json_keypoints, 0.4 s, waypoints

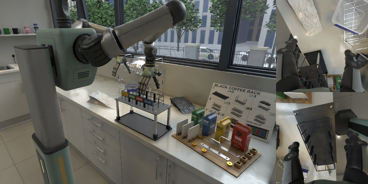R 457 -190 302, -1 0 -100, -100 7 1, 126, tips 0 -76 145, 23 74 146, 0 74 146, -23 74 146. L 612 266 304, 0 0 -100, 96 -29 0, 126, tips 0 76 145, 23 -74 147, 0 -74 147, -23 -74 147. Base. Camera -324 -874 661, 66 67 -34, 71 -71 -2
{"right": {"points": [457.7, -190.0, 422.1, 529.7, -194.7, 301.6, 383.9, -184.4, 302.7], "thumb": [0.0, -75.9, 144.9], "index": [23.0, 74.3, 146.4], "middle": [0.0, 73.9, 146.2], "ring": [-23.0, 74.0, 146.2]}, "left": {"points": [612.0, 266.0, 423.6, 681.5, 245.1, 303.4, 541.8, 287.7, 303.9], "thumb": [0.0, 75.7, 144.9], "index": [23.0, -74.0, 146.6], "middle": [0.0, -74.0, 146.5], "ring": [-23.0, -74.0, 146.5]}, "base": [0.0, 0.0, 0.000]}

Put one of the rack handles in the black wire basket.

{"right": {"points": [468.9, -252.3, 414.3, 531.5, -257.3, 293.7, 404.0, -246.4, 294.9], "thumb": [0.0, -63.0, 145.2], "index": [23.0, 60.5, 146.7], "middle": [0.0, 59.6, 146.5], "ring": [-23.0, 59.7, 146.5]}, "left": {"points": [612.2, 265.6, 423.7, 681.7, 244.5, 303.5, 542.0, 287.1, 304.0]}, "base": [0.0, 0.3, 0.000]}
